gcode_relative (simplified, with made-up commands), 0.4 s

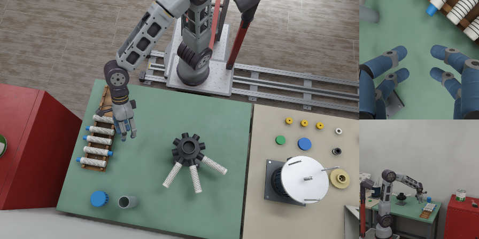R 756 -206 858, 57 9 -81, -61 -62 -50, 31, tips 19 -24 146, 18 24 146, -18 24 147, -18 -23 146. Base. Camera 963 44 1804, -30 -5 -95, -17 99 0

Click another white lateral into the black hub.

G91 G1 X-58.3 Y-87.6 Z-8.0 A7.3 B11.5 C-23.6 S31.6
